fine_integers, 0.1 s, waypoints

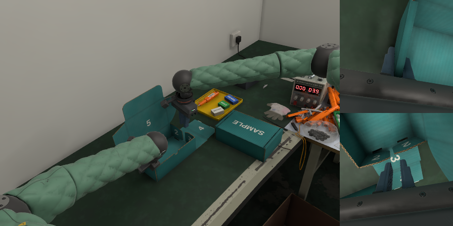R 843 -232 850, 10 0 -100, 99 -6 10, 16. L 827 6 771, 47 4 -88, 8 -100 0, 9. Base. Camera 158 338 1557, 65 -48 -59, -65 -76 -10
84297,-23183,84990,22385,21079,1088,1648,82740,573,77114,-30239,-1246,-7572,919,0,0,0

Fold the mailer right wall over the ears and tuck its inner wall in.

83905,-29852,84807,27612,14747,195,0,82845,575,76366,-30131,-1393,-7935,791,2,6,12
